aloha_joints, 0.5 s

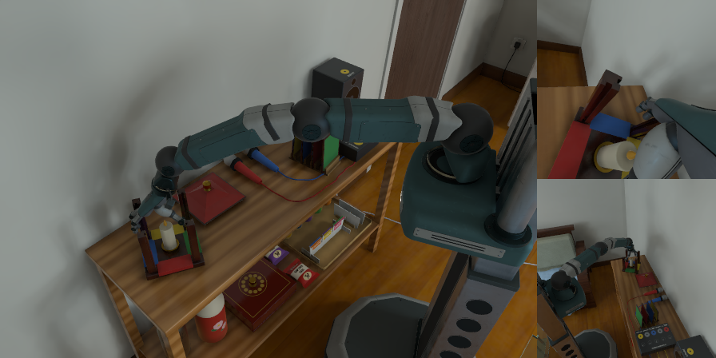R joints -18 81 36 42 4, 742 245 111, -28 -5 -96, 92 25 -29, 96, tips 22 -37 106, 21 130 107, 1 131 108. Torso joints 750. Camera 179 909 1052, 26 -69 -68, -94 -35 -1
[-0.321, 1.409, 0.637, 0.741, 0.069, 1.00, 0.022, -0.037, 0.106, 0.021, 0.130, 0.107, 0.001, 0.131, 0.108, 0.750]

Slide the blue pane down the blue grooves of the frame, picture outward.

[-0.322, 1.259, 0.707, 0.827, 0.004, 1.00, 0.016, -0.037, 0.106, 0.021, 0.129, 0.107, 0.004, 0.131, 0.108, 0.750]
